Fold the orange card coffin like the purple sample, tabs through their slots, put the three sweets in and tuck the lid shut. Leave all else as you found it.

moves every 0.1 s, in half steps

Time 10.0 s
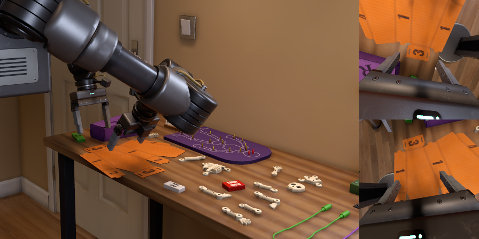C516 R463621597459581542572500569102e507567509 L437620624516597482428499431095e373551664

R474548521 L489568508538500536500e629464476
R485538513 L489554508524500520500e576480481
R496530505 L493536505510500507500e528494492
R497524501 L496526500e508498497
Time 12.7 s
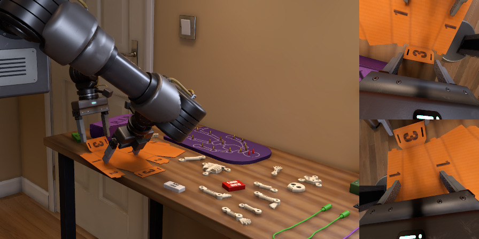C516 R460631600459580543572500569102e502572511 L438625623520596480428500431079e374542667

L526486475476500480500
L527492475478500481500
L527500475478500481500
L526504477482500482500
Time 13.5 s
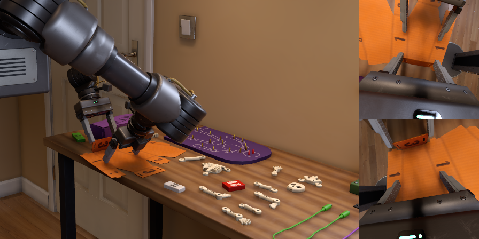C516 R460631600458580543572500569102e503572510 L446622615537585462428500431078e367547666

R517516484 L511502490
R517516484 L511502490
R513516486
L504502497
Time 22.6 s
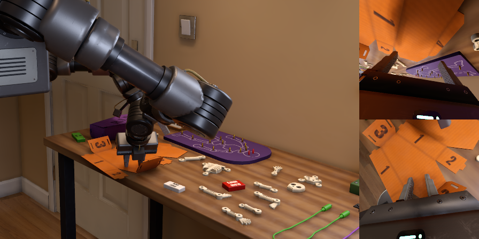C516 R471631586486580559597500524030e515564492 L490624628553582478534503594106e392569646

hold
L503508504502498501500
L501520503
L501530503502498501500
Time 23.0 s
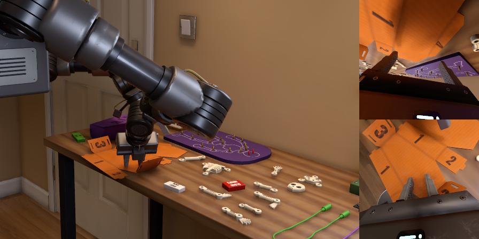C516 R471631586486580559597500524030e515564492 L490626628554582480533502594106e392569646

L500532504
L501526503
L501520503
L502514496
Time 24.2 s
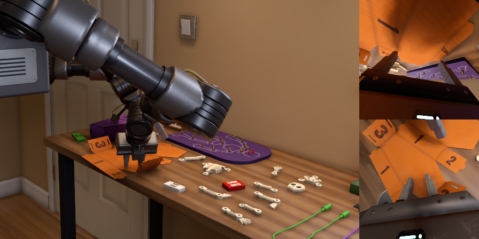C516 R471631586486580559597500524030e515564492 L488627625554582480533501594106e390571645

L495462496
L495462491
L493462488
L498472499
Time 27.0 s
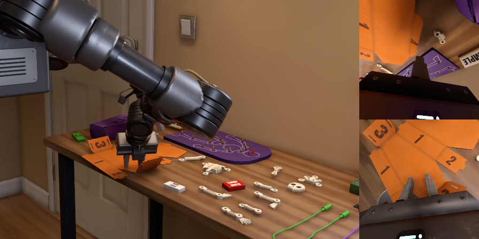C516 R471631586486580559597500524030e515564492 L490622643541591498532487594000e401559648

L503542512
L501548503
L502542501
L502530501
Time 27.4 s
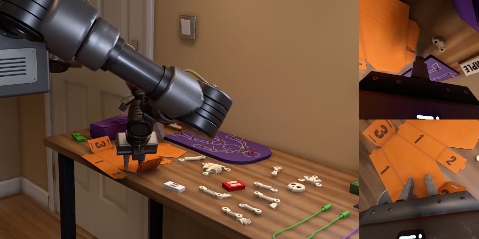C516 R471631586486580559597500524030e515564492 L490630645539592500532486594000e402561646

L502524501
L500516496
L498510490
L496510485
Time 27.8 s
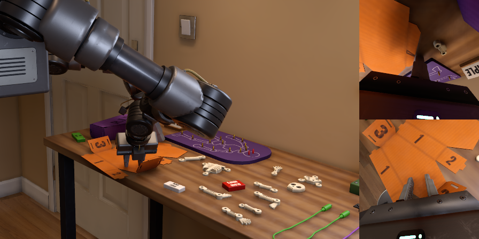C516 R471631586486580559597500524030e515564492 L490632644540592501531486594000e401563645

L496510485
hold
L498510490
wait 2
L498502490
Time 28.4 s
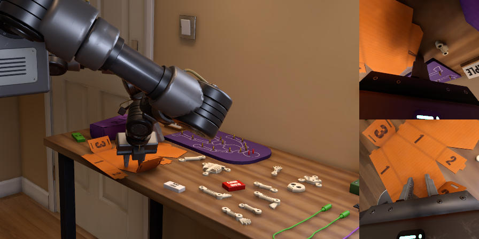C516 R471631586486580559597500524030e515564492 L490632643540592502531485594000e401563645

L498494490
L498484490
R501524498 L498476490
L497472488
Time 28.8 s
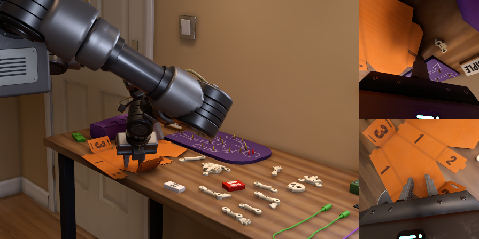C516 R471631586486580558597500524030e515564492 L489629643540592502531485594000e400562646

L496470485
L493470481
L493470481
L492470480
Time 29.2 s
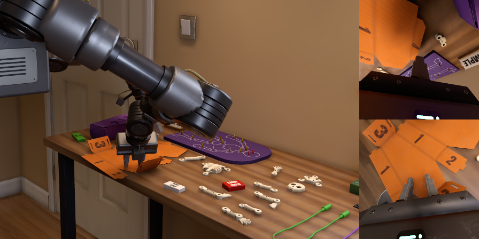C516 R471631586486580559597500524030e515564492 L488623640540592501532486594000e400561647

L495470493e498484513
L501484512
L510496529
L511506528
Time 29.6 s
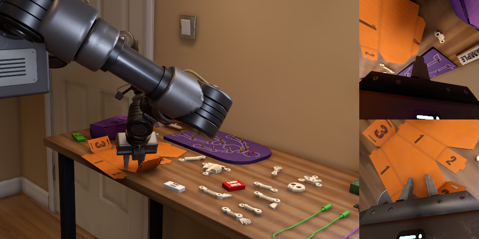C516 R471631586486580559597500524030e515564492 L488618642539592500532486594000e401558649

hold
hold
hold
L506536512485500499500
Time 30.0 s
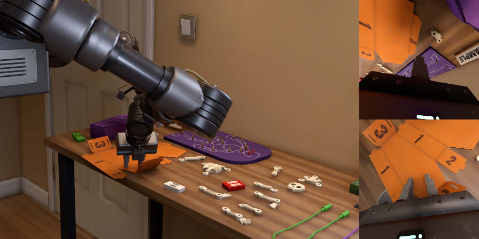C516 R471631586486580559597500524030e515564492 L488619643539592500532486594000e401557649

L509566518473502500500
L507570517477502502500
L507550508488500501500
L504534502
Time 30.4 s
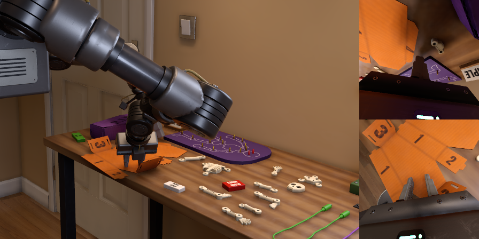C516 R471631586486580558597500524030e515564492 L490629645539591487533499594000e403559646

L500526500
L498516495
L497508488
L496508485
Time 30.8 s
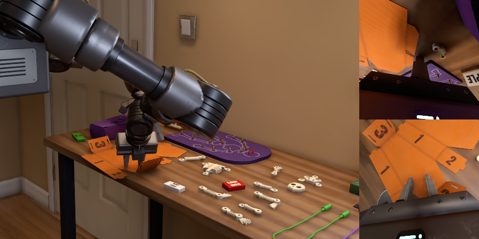C516 R471631586486580559597500524030e515564492 L489632645539591488532499595000e403561646

L497506488
L497496492495502502500
L499482493489502504500
L497470492488502506500
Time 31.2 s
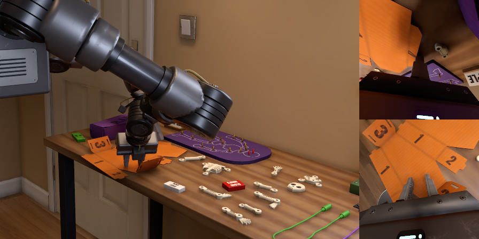C516 R471631586485580558597500524030e515564492 L489630644539591486532501595000e402560646

L497464492491500505500
L495466491497500501500
L494472488
L495484491
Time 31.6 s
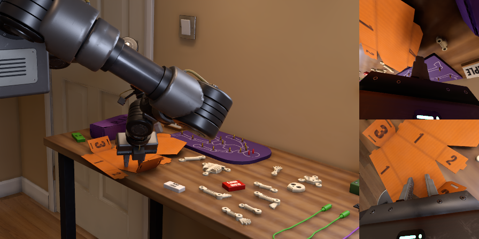C516 R471631586485580559597500524030e515564492 L488623643538591484532503595000e402558648

L498496495499502502500
L500502496
hold
hold
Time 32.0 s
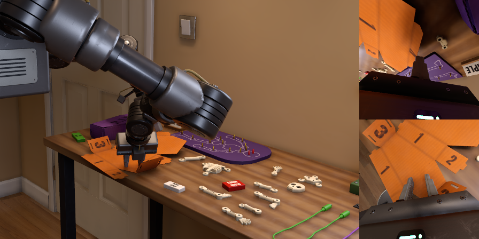C516 R471631586485580559597500524030e515564492 L488622642538591484532503595000e402558648

L495490491504500500500
L492478485510500498500
L489470481513500495500
L488472479511502496500e480494515
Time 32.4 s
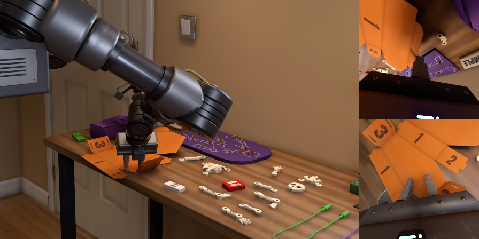C516 R471631586485580558597500524030e515564492 L486617641541591492532495595000e399558650

L486476478512502497500e482484518
L488480479511502496500e487480518
L492490485507500499500e492488512
hold
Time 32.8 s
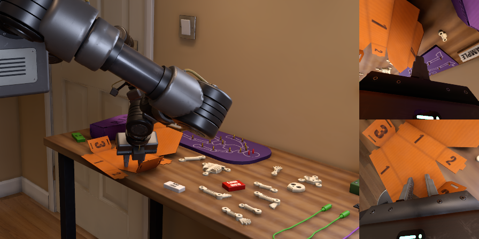C516 R471631586486580559597500524030e515564492 L484613638543590498532487594000e396555653

hold
hold
L509514509492502503540
L515524520489502504500
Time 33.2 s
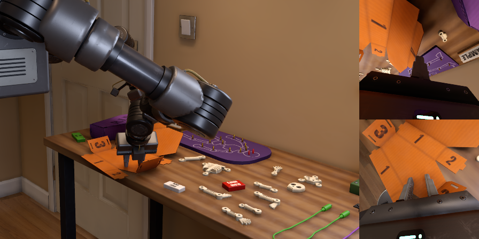C516 R471631586486580559597500524030e515564492 L485615639542591495532490594000e397555653

L518524531487500505500
L520516532488500503500
L522518509482500496500
L525524481476500486500
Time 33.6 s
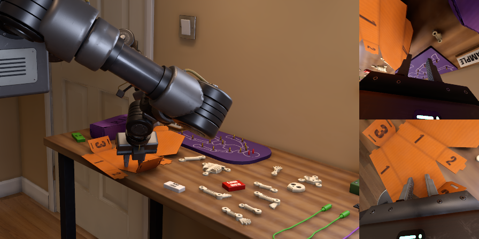C516 R471631586486580558597500524030e515564492 L489617644543589487532498595038e399554652

L527528462471500482500
L525532457471502482500
L519526465479502488500
L511508492
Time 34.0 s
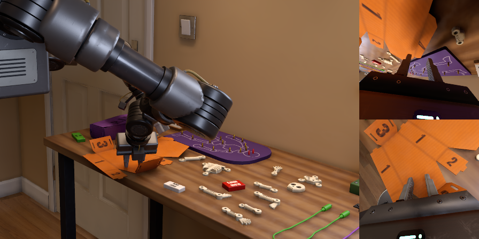C516 R471631585486580559597500523030e515564492 L493621637551582474533510594040e397560650

hold
hold
hold
L504516500497502501500
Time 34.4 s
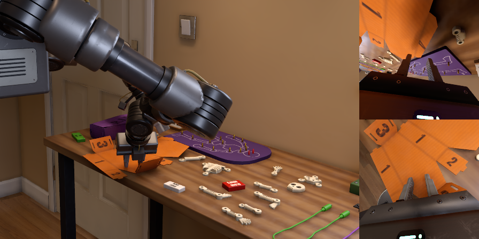C516 R471631585486580558597500523030e515564492 L492621637552581473533510594040e397561650

L508528497494504504500
L512534494491506505500
L512532494492504503500
L507530495492502503500
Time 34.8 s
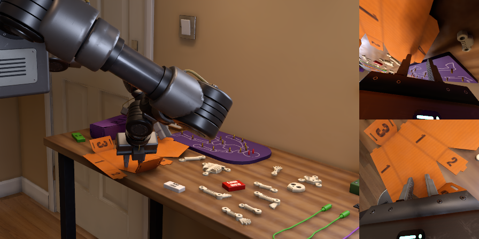C516 R471631585486580558597500523030e515564492 L494627636549581468535516592040e401561647

L502526496
L499516493
L495512487505500498500
L496508485517500493500
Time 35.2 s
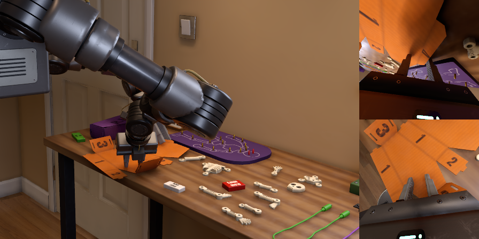C516 R471631585486580558597500523030e515564492 L493629634550581468535514592041e401562646

L496508489529500490500
L495508487532502489500
L494510484529502490500
L493510479521502493500
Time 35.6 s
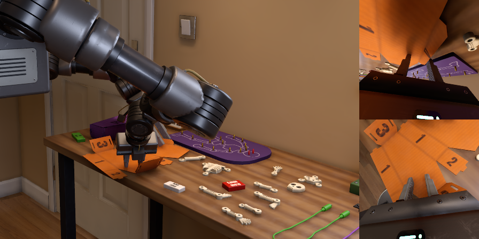C516 R471631585486580558597500523030e515564492 L493630633556581486535492593042e393567647

L492508476519502493500
L490504475516502494500
L492504476513502495500
hold
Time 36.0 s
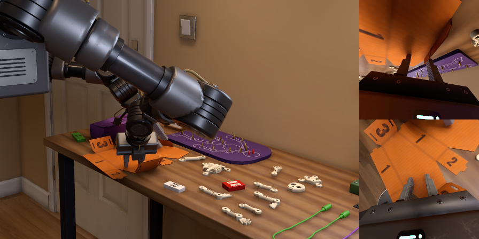C516 R471631585486580558597500523030e515564492 L491629628560580495535480591041e389571646

hold
hold
hold
L504504511488500506460
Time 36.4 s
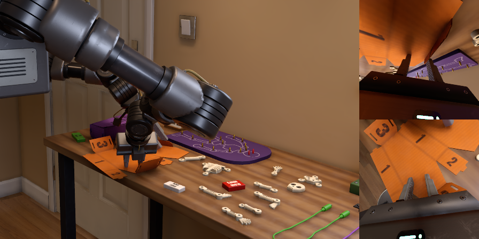C516 R471631585486580558597500523030e515564492 L491629628560580495535480591041e389571646

L507504523478500509500
L510504534472500511500
L508506530472502511500
L504506520480500508500
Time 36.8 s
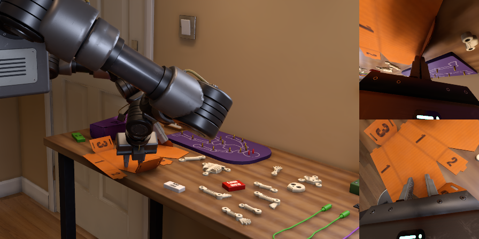C516 R471631585486580558597500523030e515564492 L493629634555581481536498593001e393567647

hold
hold
L500506504
L498498504503500499500
L498486504507500495500
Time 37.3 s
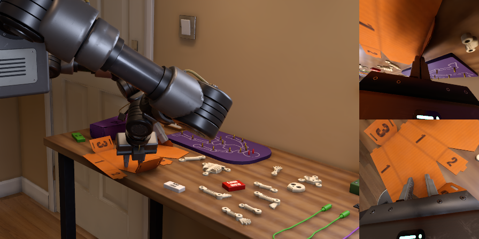C516 R471631585486580558597500524030e515564492 L493629634555581480536499593001e394566647

L497472501512500488500
L495462497516500485500
L492454494519500483500
L489450490522502482500e454500518
